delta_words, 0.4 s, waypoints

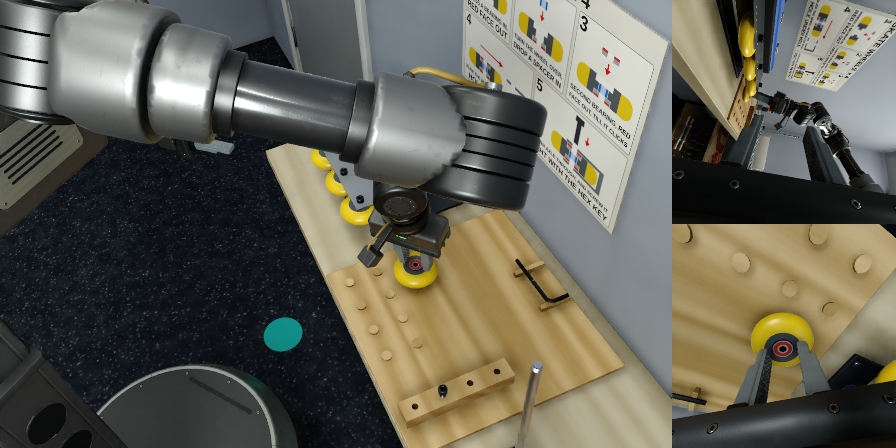R 24 819 642, 8 99 15, -87 0 48, 30. L -297 722 875, 91 0 -41, 0 -100 0, 46. Camera 1605, -10 74 66, 99 13 0

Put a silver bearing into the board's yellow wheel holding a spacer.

R right 2 up 4 away 3 ccw 1 open 5 L right 1 tipaway 0
